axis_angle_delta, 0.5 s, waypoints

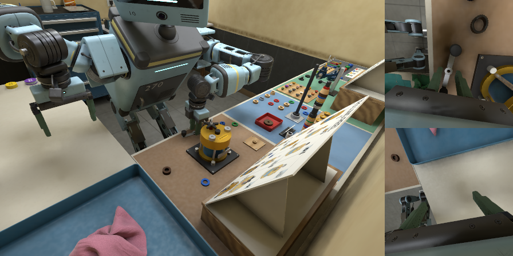R 295 -439 210, 0 0 -100, 0 -100 0, 110. L 356 -7 24, 0 1 -100, 98 -17 0, 31. Base. Camera 862 -513 577, -57 55 -61, 66 75 6

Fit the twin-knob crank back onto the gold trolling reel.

left position: 0.0 0.0 -0.9; rotation: -0.09 -0.07 -0.99 0.5; gripper: 0.9
base: 0.0 0.0 0.0
